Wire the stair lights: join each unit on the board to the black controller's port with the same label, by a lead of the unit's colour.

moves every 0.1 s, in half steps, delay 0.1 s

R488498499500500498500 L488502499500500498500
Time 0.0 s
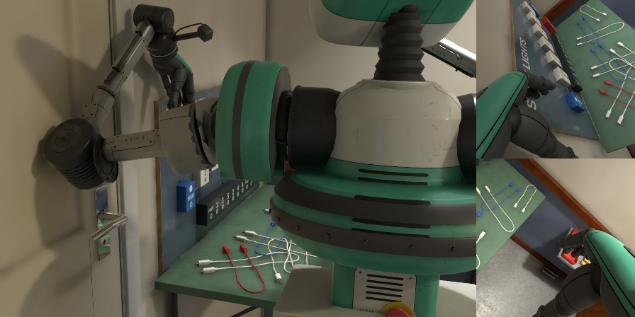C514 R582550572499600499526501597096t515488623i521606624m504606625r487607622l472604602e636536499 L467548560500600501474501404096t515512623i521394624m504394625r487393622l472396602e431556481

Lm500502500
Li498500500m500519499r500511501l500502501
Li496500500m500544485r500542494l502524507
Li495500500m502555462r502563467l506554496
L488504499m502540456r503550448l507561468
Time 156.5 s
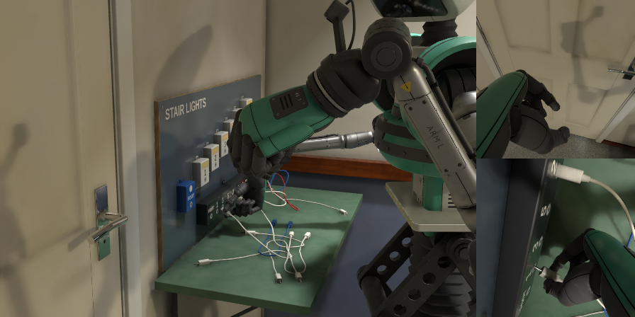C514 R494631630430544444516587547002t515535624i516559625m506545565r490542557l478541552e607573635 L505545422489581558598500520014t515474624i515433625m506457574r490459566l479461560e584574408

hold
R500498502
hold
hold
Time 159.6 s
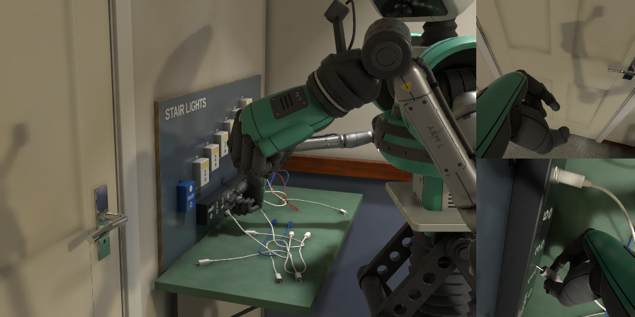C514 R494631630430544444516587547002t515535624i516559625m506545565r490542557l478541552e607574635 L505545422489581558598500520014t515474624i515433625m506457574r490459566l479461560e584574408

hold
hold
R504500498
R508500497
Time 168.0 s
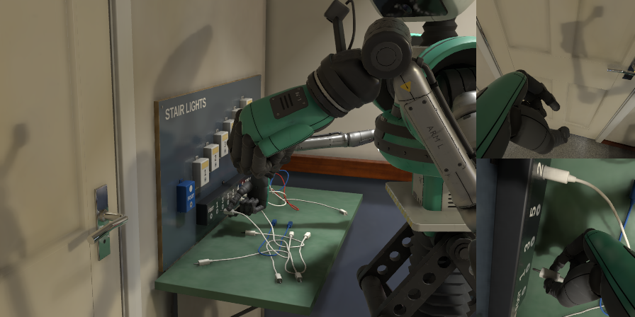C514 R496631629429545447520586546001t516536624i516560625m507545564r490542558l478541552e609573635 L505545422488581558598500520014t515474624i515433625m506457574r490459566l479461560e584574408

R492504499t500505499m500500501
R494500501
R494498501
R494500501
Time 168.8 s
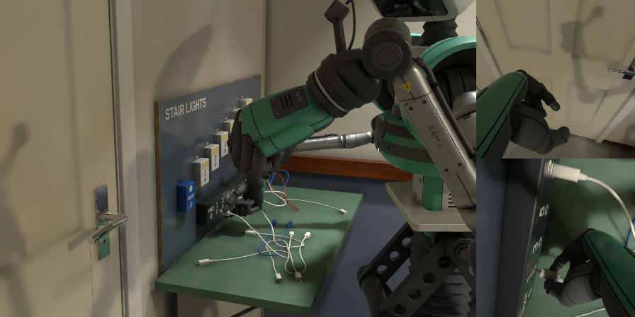C514 R494632629429545447520586546002t515535624i516559625m507544565r490542558l478541552e606574635 L505545422489581558598500520014t515474624i515433625m506457574r490459566l479461560e584574408

R500500500
R500500500500502500500t501507498i501492498
R496498502500504500500t502512496i502487496m500500499
R493496505500504500500t502513496i502486495r500501499l501500499
R491494505500504500500t503515495i503485494m500500498
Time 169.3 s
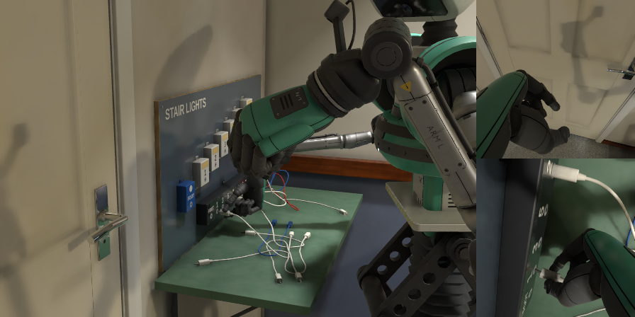C514 R493631629428545448521586546001t515536624i516559625m507544565r490542558l478541552e606574635 L505545422488581558598500520014t515474624i515433625m506457574r490459566l479461560e584574408

R489494505500504500500t503517494i503482493l500500499
R487494505t503521492i504478491r500500499
R484494504t504524490i505475489
R484494504t505526488i505472486
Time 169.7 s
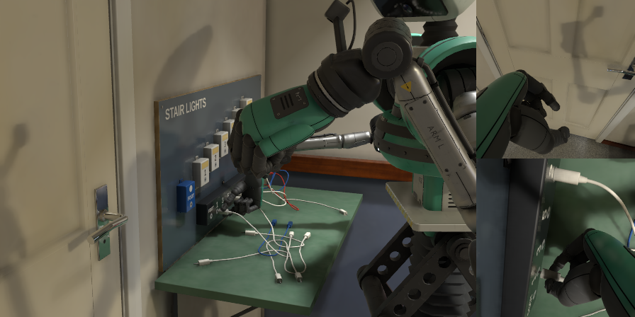C514 R492631630427546449523586545000t514537623i516559625m507544563r490543557l478541551e604574635 L505545422488581558598500520014t515474624i515433625m506457574r490459566l479461560e584574408

R481494506t506527488i506470485m500501499
R484494504
hold
hold
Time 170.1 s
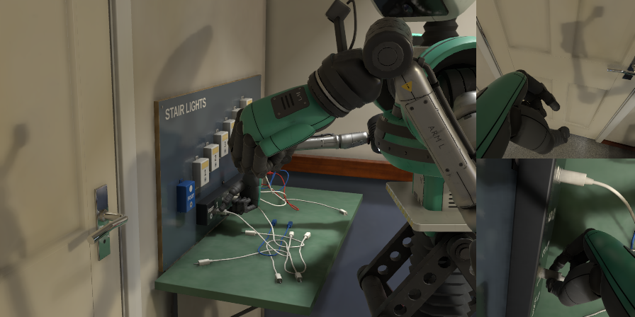C514 R491631631427546449523586545000t513538623i516559625m507545562r490543556l478541551e603575635 L505545422488581558598500520014t515474624i515433625m506457574r490459566l479461560e584574408

R494496501
R500500498
R504502496
R504502496
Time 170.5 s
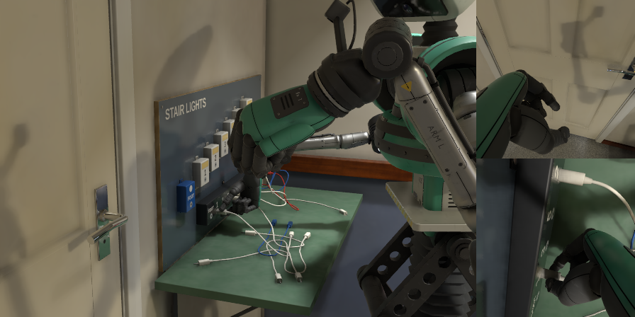C514 R491631631427546449522586545000t515538624i516559625m507545562r490543556l478541551e604575635 L505545422488581558598500520014t515474624i515433625m506457574r490459566l479461560e584574408

R504502496t505524489i505473487r500501499
Rt504520492i504477490
Rt505523490i505474488
Rt505526488i505472486
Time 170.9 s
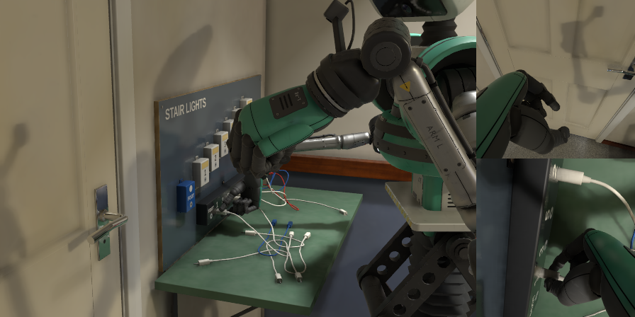C514 R491631630427545449522586545000t516537624i516559625m507545562r490543556l478541551e605575635 L504545422489581558598500520014t515474624i515433625m506457574r490459566l479461560e584574408

Rt503521491i504477490
Rt501507498i502492498
R504500500t500499500i501501500
Rt500499500i501501500
R506494501t500499500i500502500
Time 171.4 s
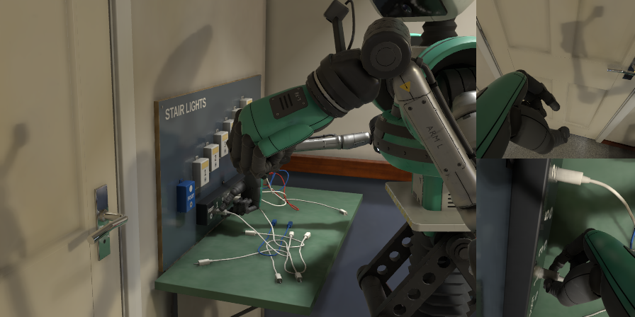C514 R492631630427545449522586545003t516535624i517561626m507545562r490543556l478541551e605575635 L504545422489581558598500520014t515474624i515433625m506457574r490459566l479461560e584574408

R516478504504496498500t500498500i500502500e515478515
R524460498510490497500t500494500i500505500m500499502r500499501l500499501e520464522
R518448462527474495500t499492500i499506499m500498506r500499502l501499504e505458527
R506446418543458494500i498505499m500498507r500499505l501499503e477460528
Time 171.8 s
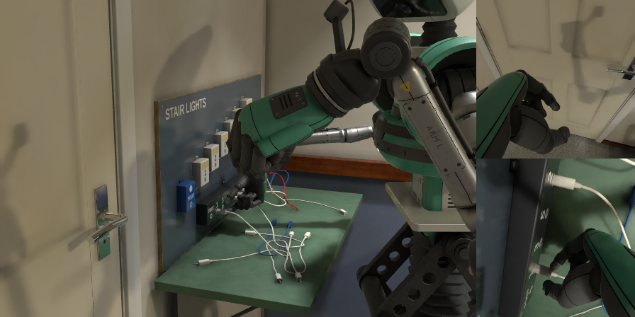C514 R496625628433552448520581555010t516530624i516566626m507544565r490543557l478540552e607568638 L505545422488581558598500520014t515474624i515433625m506457574r490459566l479461560e584574408

R494456393551450497500i499502499m499499507r500497505l501499505
R487464384552448501500i500499500m499500506r500498506
R483468382552450507500m500501503l501499504
R483472382551450513500m500500502r500501503l500500502
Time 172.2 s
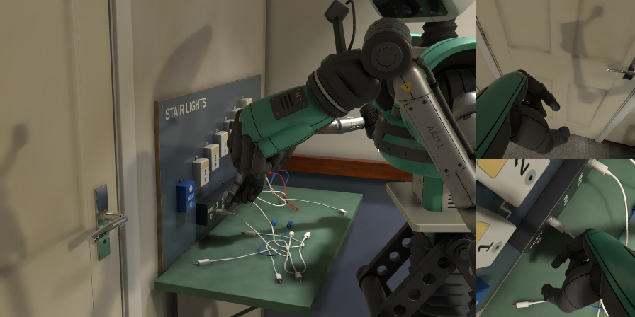C514 R494617604452572450494554584014t515527624i515568625m506543573r490540564l479539558e596567640 L504545422489581558598500520014t515474624i515433625m506457574r490459566l479461560e584574408

R483476380548448519500m500500502r500500502l500500502
R481480380544448522500
R483482386540450526500
R484486396534454527500e467526469
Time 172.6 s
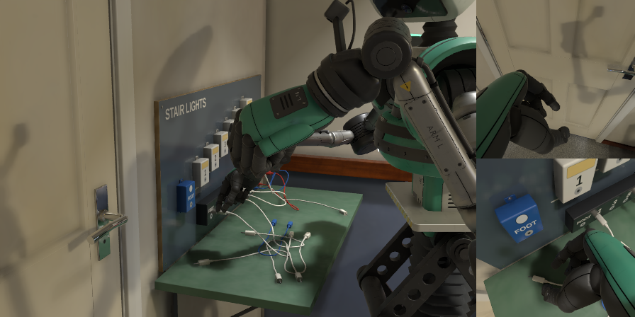C514 R489613579458581460455520587014t515527624i515568625m506543574r490540566l478539560e586577632 L505545422489581558598500520014t515474624i515433625m506457574r490459566l479461560e584574408

R488490416526462525500
R492490437518470520500
R497496466509484511500
hold
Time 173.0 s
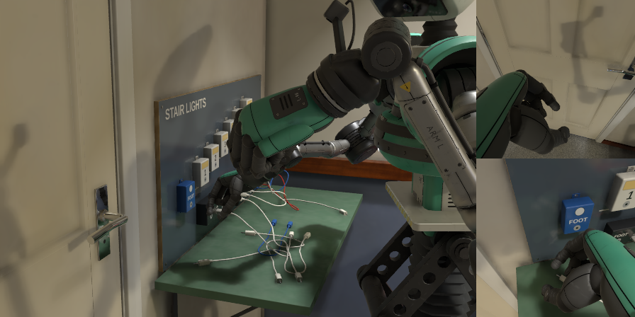C514 R487611566455581463436500576014t515527624i516568625m506543574r490540566l478539560e582580628 L505545422489581558598500520014t515474624i515433625m506457574r490459566l479461560e584574408

hold
R500500502
hold
Re515520485
Re531540467
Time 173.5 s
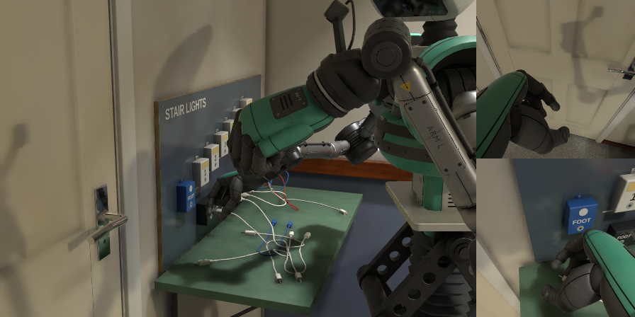C514 R487611566455581462436500576014t515527624i516568625m506543574r490540566l478539560e583582627 L504545422489581558598500520014t515474624i515433625m506457574r490459566l479461560e584574408

R500500498e539550453
Re541550446
R498498500500500502500e542548440
Re542544434
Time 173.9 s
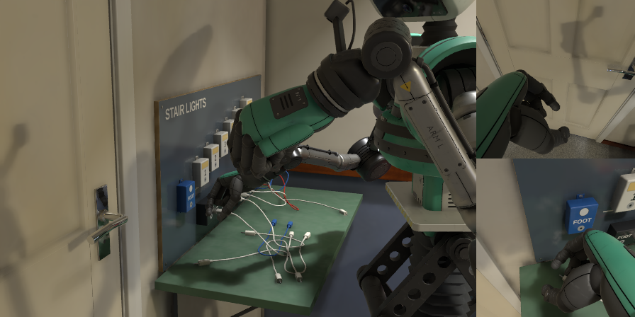C514 R487611566456581462435501576014t515527624i516568625m506543574r490540566l478539560e591592616 L505545422489581558598500520014t515474624i515433625m506457574r490459566l479461560e584574408

R500500502e534534443
Re517518467
hold
hold
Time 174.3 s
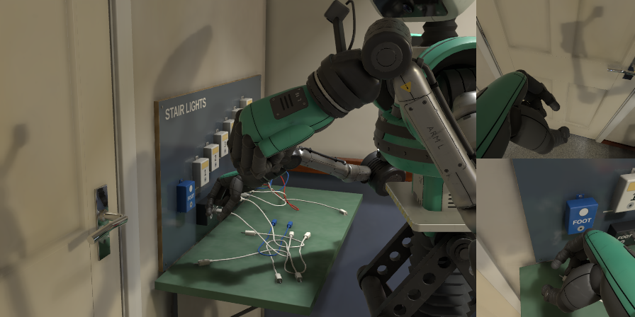C514 R487611566455581462435500576014t515527624i516568625m506543574r490540566l478539560e595596608 L505545422489581558598500520014t515474624i515433625m506457574r490459566l479461560e584574408

hold
B499498499
B498494496
B496488491
R502500504500500500500 B494481487
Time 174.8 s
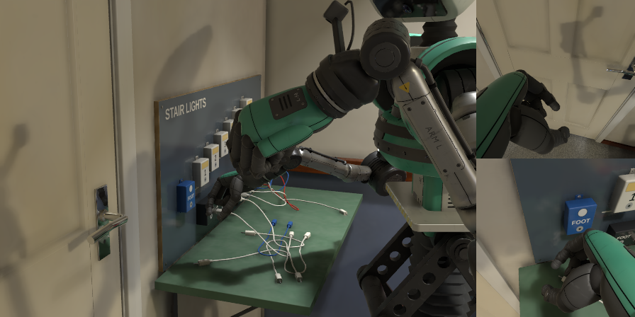C514 R488611568455581462436500577014t515527624i516568625m506543574r490540566l478539560e597596610 L504545423489581558598500519014t515474624i515433625m506457574r490459566l479461560e584574411

B492475483
B491469479
B489464476
B487460473
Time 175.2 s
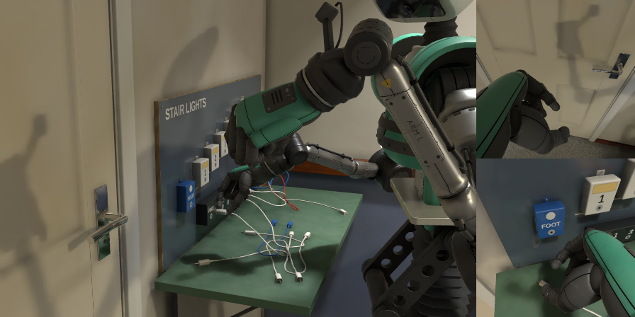C514 R495611585453581465440500580014t515527624i516568625m506543574r490540566l478539560e607596622 L504545440492581559599500513014t515474624i515433625m506457574r490459566l479461560e582574424

B485457470
B484454467
B484451466
B483449465
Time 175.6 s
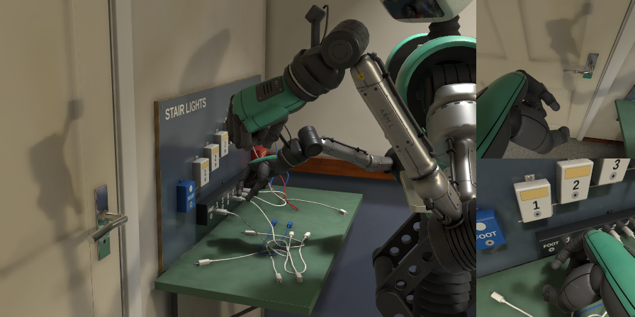C514 R509611612450581469448500585014t515527624i516568625m506543574r490540566l478539560e625596640 L505545467498581559600500504014t515474624i515433625m506457574r490459566l479461560e581574444

B483448464
B483447463
B483448464
B483450465
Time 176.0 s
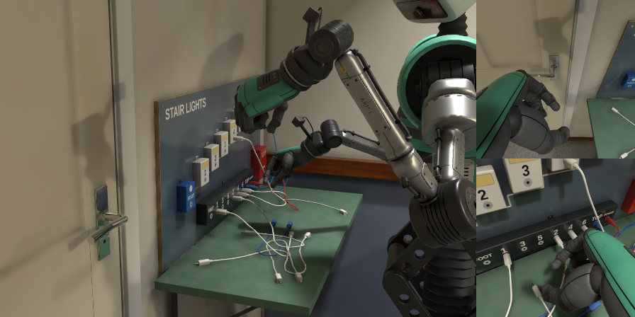C514 R529611643447581475457500590014t515527624i516568625m506543574r490540566l478539560e647596658 L509545499504581559600500494014t515474624i515433625m506457574r490459566l479461560e582574468

B484452467
B485455469
B486459471
B488463474
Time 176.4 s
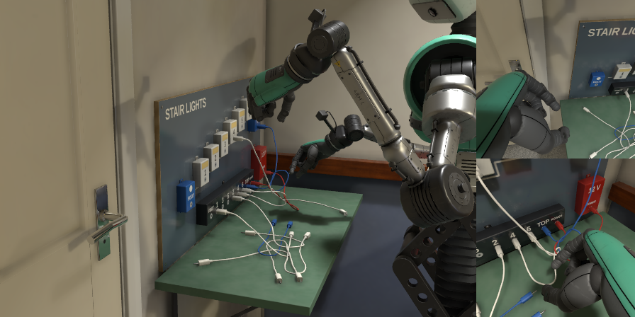C514 R550611668445581480466500594014t515527624i516568625m506543574r490540566l478539560e668596671 L516545527509581558599500484014t515474624i515433625m506457574r490459566l479461560e586574488

B490467477
B491472481
B493478485
B495485490
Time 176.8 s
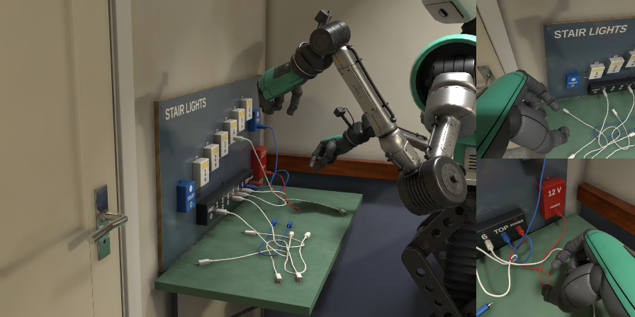C514 R565611684443581484472500596014t515527624i516568625m506543574r490540566l478539560e682596678 L522545545513581557598500478014t515474624i515433625m506457574r490459566l479461560e589574501

B497491494
hold
hold
hold
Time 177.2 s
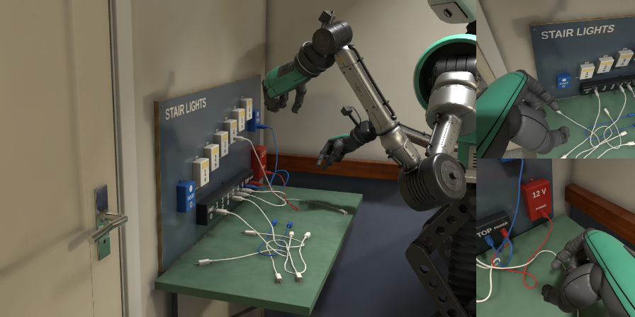C514 R569611687443581484474500597014t515527624i516568625m506543574r490540566l478539560e684596680 L524545549514581557597500476014t515474624i515433625m506457574r490459566l479461560e590574503

hold
hold
L506516521
L508540541
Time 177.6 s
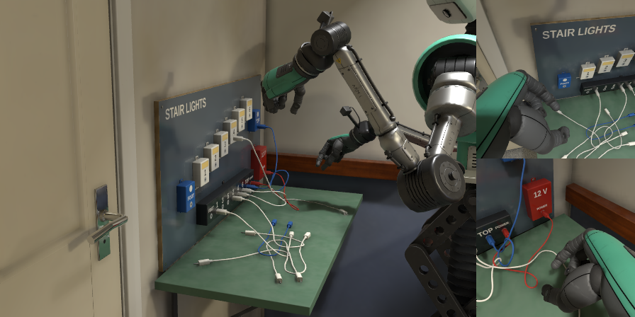C514 R568611687443581485474500597014t515527624i516568625m506543574r490540566l478539560e684596680 L523545549514581557597500476014t515474624i515433625m506457574r490459566l479461560e590575503

L510564563500498500500
L513580580
L516588588502498500500
L518590590502496500500
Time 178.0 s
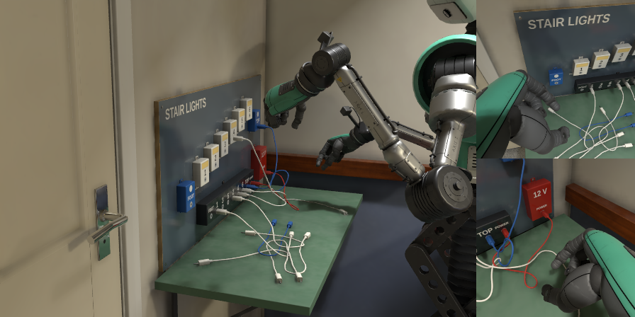C514 R568611687443581485474500597014t515527624i516568625m506543574r490540566l478539560e684596680 L526560564514581557597500477014t515474624i515433625m506457574r490459566l479461560e599583508

L516590588
L516590588
L514592586500496500500
L514594586
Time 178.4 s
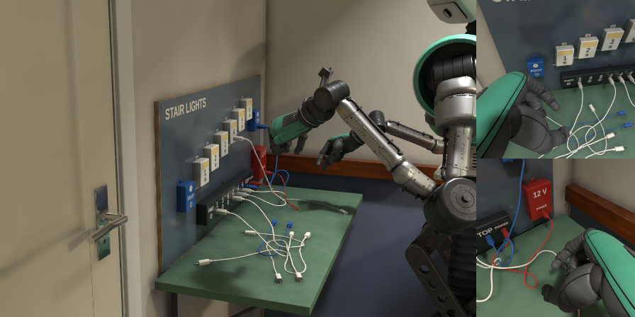C514 R568611687443581485474500597014t515527624i516568625m506543574r490540566l478539560e684596680 L530580583513581558598499479014t515474624i515433625m506457574r490459566l479461560e608590513

L514594584502496502500
L514596582
L513598580
L511602577500496500500
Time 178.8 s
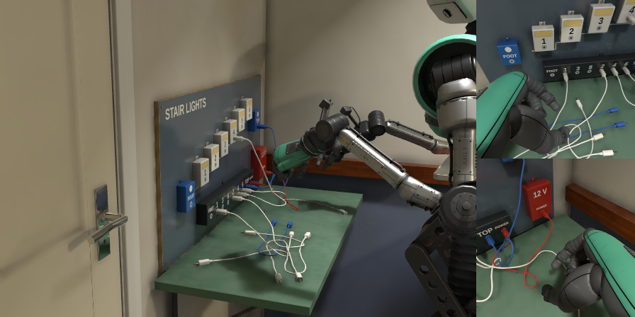C514 R568611687443581485474500597014t515527624i516568625m506543574r490540566l478539560e684596680 L533600601511581558598500481014t515474624i515433625m506457574r490459566l479461560e614594520

L511606573
L510608567500496500500
L507604551
L505596535
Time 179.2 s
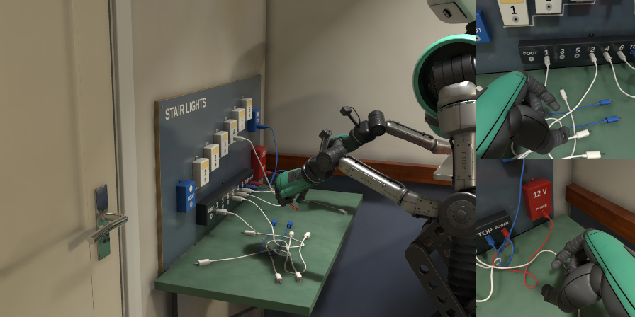C514 R568611687443581485474500597014t515527624i516568625m506543574r490540566l478539560e684596680 L536622616510580558598500483014t515474624i515433625m506457574r490459566l479461560e620599529

L502578516
L500554504
L500528498
hold
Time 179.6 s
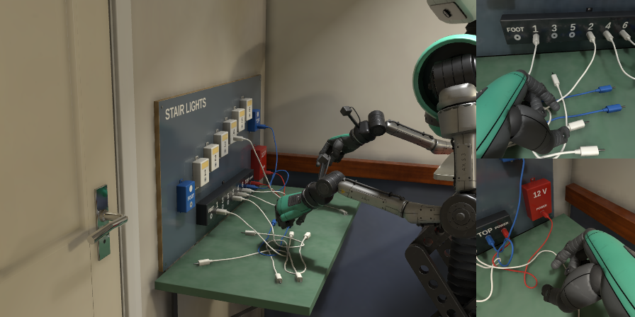C514 R568611687443581485474500597014t515527624i516568625m506543574r490540566l478539560e684596680 L536637619510581558599500483014t515474624i515433625m506457574r490459566l479461560e621600531

hold
hold
L501510512t500499500i500501500
L502520524500502500500t501489498i501511498m500500499r500500499l500500499
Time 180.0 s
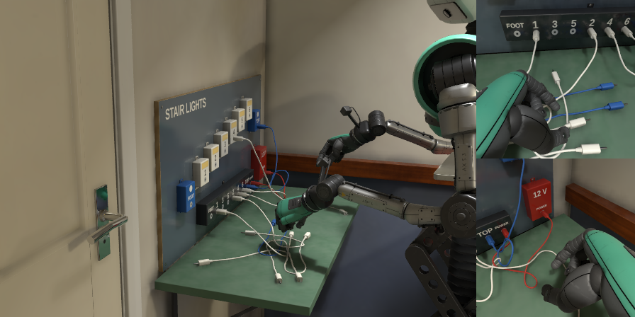C514 R568611687443581485474500597014t515527624i516568625m506543574r490540566l478539560e684596680 L537637619510581558599500483014t515474624i515433625m506457574r490459566l479461560e621600532

L503526532t500498500i500502500m501500500r499500500l501500500
L501530532498502500500t501493498i501507498m500500499r500500499
L504532526t502482494i503517493m500500497r500500497l500500498
L502528518500502500500t500499500i500502500m499500500r500501500l499500500e487502507
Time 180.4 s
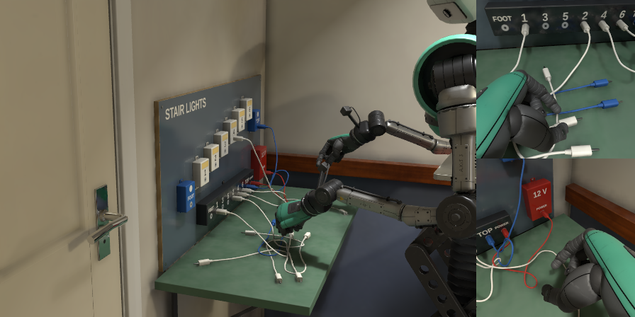C514 R568611687443581485474500597014t515527624i516568625m506543574r490540566l478539560e684596680 L537643626511581557598500481003t516467623i516440624m506457574r490460566l479461559e620601537

L503524510t500495499i500505499m500500499r500500499l500500499e486500497
L502520504t499510503i498488504m500500502r500500502l500500501e492500499
Lt498511503i498489503
Lt496513504i498488503
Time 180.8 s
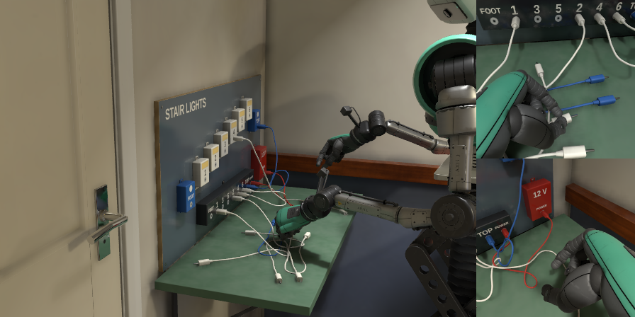C514 R568611687443581485474500597014t515527624i516568625m506543574r490540566l478539560e684596680 L538647628511581558598500481000t519463622i516441624m506457573r490460565l478461559e618601537

Lt495511503i500496501
Lt498502500i500498500
hold
L502506500
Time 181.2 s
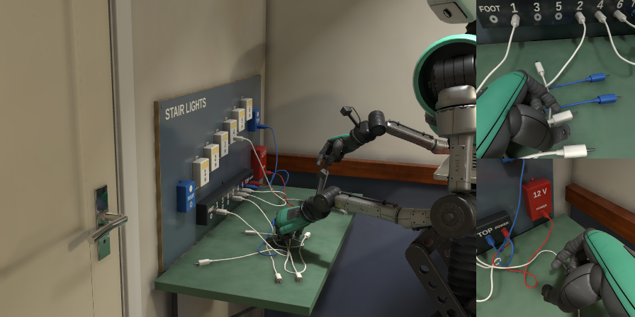C514 R568611687443581485474500597014t515527624i516568625m506543574r490540566l478539560e684596680 L538647628512581558598500481011t516472625i516436625m506457574r490460566l478461559e618601537

Lt498496500i500502500
L502504500t499495500i500504500
L502502500t499494500
Lt499494500i500505500
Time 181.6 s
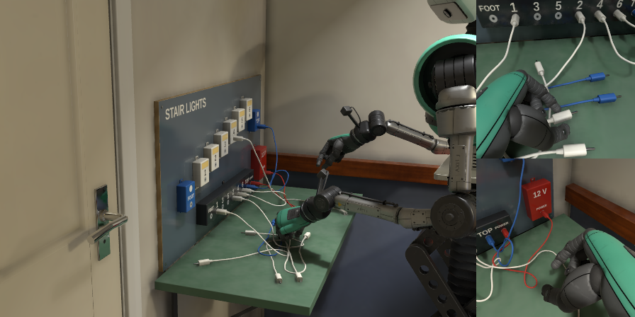C514 R568611687443581485474500597014t515527624i516568625m506543574r490540566l478539560e684596680 L538647628512581558598500481006t516469625i516438625m506457574r490460566l478461559e618601537

Lt498494500i500505500
Lt498494499i500505500
Lt499496499i501503499
Lt499492497i501508497m500500499r500500499l501500499
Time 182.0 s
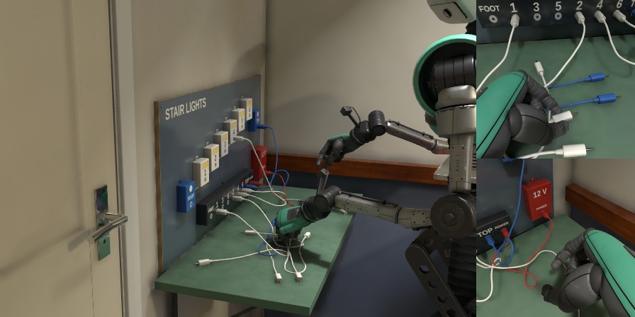C514 R568611687443581485474500597014t515527624i516568625m506543574r490540566l478539560e684596680 L538647628511581558598500481002t516465625i516440626m506457574r490460566l478461559e618601537

L500504500t500487495i502513495m500500497r500500497l501500497
Lt500485495i502515495
Lt500485495m500500497r500500497
Lm500500497r500500497l501499498
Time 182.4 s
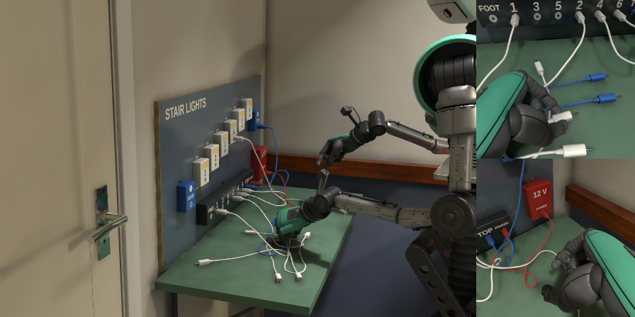C514 R568611687443581485474500597014t515527624i516568625m506543574r490540566l478539560e684596680 L538647628511581558598500481000t516465624i516442625m506456571r490460563l479461556e618601537

Lm500500497l501499498
L500500500m500500497r500500497l500499498
L500488498
L500466498m500500497r500499497l500500498
L496424496498496498500t501490497i502510497m500500497l500499498
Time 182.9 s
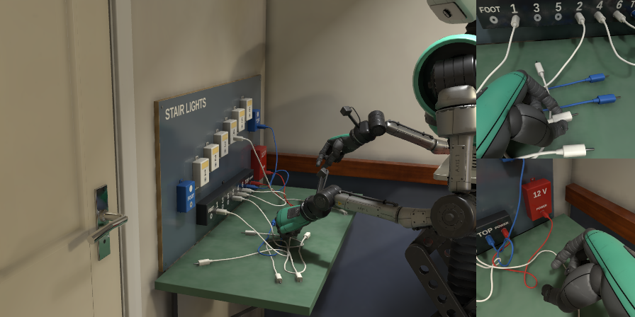C514 R568611687443581485474500597014t515527624i516568625m506543574r490540566l478539560e684596680 L538644628512581558598499481000t516464624i516442626m506456567r490460559l479460554e619601537

L494392495499490494500t501493498i501506498m500500497
L488382501499474488500i501507498m500499498r499499499e480504520
L481394508500456482500t501491497i501509497e457504526
L475422514502444476500t501490497i502511496m500499499r500499499l500500499e444504535
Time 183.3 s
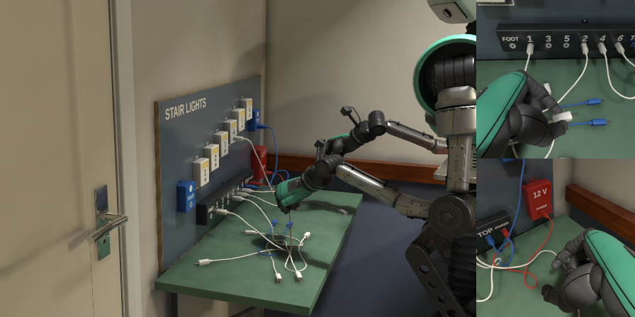C514 R568611687443581485474500597014t515527624i516568625m506543574r490540566l478539560e684596680 L535622628508581559600491499001t516465624i516441626m506455564r490459557l478459552e615602540

L472452515505438472500t501488496i502512495m500500499r500499499e440502542
L472476517507436473500t501487496i502513495e440498542
L472488519509436473500t501485495i502514495r500499499e440492540
L472494521512438475500t502485495e440488538
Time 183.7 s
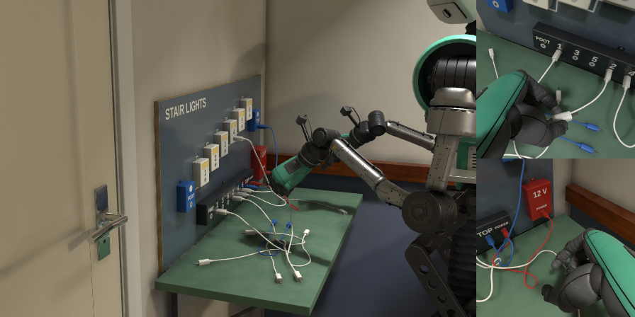C514 R568611687443581485474500597014t515527624i516568625m506543574r490540566l478539560e684596680 L529615632495578563586471542001t516464624i516442625m507455563r490458556l478459551e603602549

L469498525516438477500e442486539
L463502529518438480500t502486495e442484543
L455506534520438482500e441478547
L440522542522440484500t501488496i502512495e439472550
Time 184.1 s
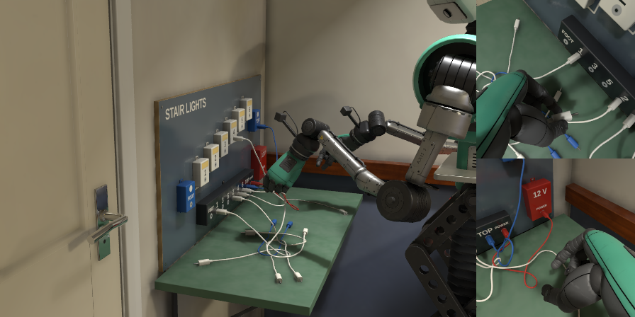C514 R568611687443581485474500597014t515527624i516568625m506543574r490540566l478539560e684596680 L521615639477572566554453570001t516464624i516441625m507455563r490457556l478459551e591598558

L429538547521444486500t501487496i502514495e439466552
L434556540515460491500e457472546
L447564529508478497500t502486495
L464556515504492498500
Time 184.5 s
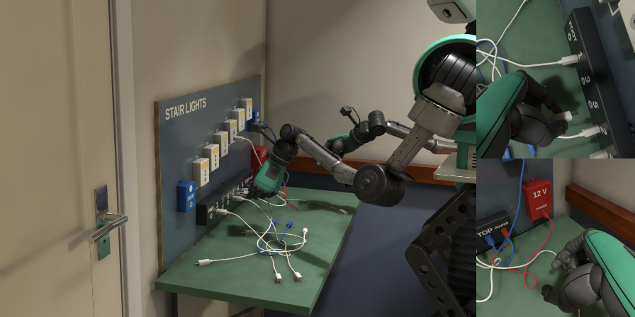C514 R568611687443581485474500597014t515527624i516568625m506543574r490540566l478539560e684596680 L507626647462567564528443577001t516464624i516441625m507455563r490457556l478459551e582592569

L479540506
L490522501
Lt501489497i502513496
Lt501493498i501509497l500499500
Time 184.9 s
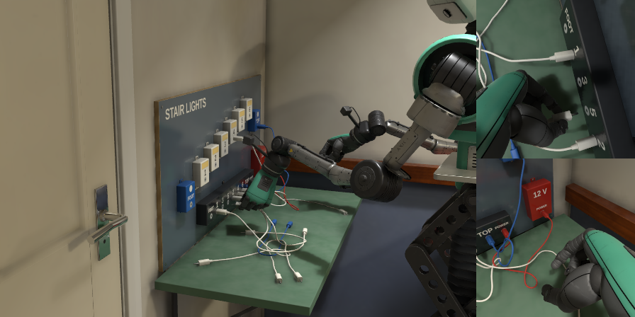C514 R568611687443581485474500597014t515527624i516568625m506543574r490540566l478539560e684596680 L504631648462566564528442576001t516464624i516441626m507455563r490457556l478459551e582591571

Lt501495499i501507498
L500498500t501494498m500500501r500500501l501500501
L494496501500496498500
L489492505498492496500t501493498m500500502
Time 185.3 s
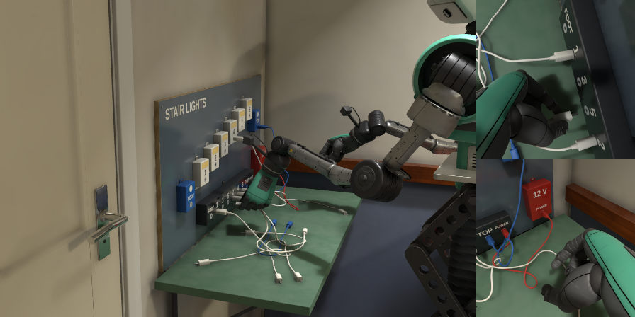C514 R568611687443581485474500597014t515527624i516568625m506543574r490540566l478539560e684596680 L503631648462567564527442577002t516465624i516441626m507455564r490457557l479458552e581591571

L487494507498492496500
L487496505
L490498503
L492500503
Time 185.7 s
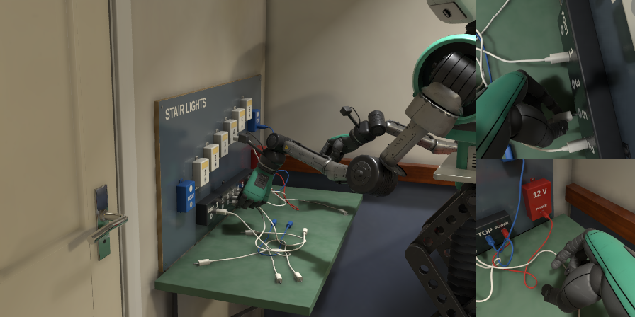C514 R568611687443581485474500597014t515527624i516568625m506543574r490540566l478539560e684596680 L501630649461568562523442578002t516465624i516441626m507455565r490457557l479458552e580589574

L494500501
hold
hold
Lt502492498i501508497
